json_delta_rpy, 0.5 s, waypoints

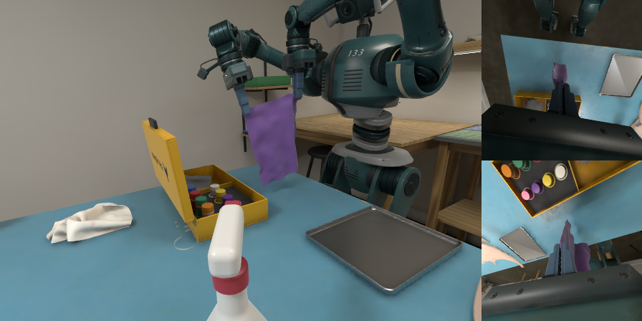R 483 16 269, -20 18 -96, -19 -97 -14, 2. L 304 15 302, 0 0 -100, 7 100 0, 2. Base. Camera 792 669 338, -38 -88 -29, -91 41 -6

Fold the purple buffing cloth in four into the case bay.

{"right": {"position": {"x": -1.5, "y": -7.0, "z": 14.2}, "rotation": {"roll": -6.6, "pitch": -7.9, "yaw": 9.0}, "grip": 0.00}, "left": {"position": {"x": -6.8, "y": -14.9, "z": -9.4}, "rotation": {"roll": -0.1, "pitch": -0.3, "yaw": 4.7}, "grip": 0.04}, "base": {"forward": -0.7, "left": 0.0, "turn_left": 0.0}}
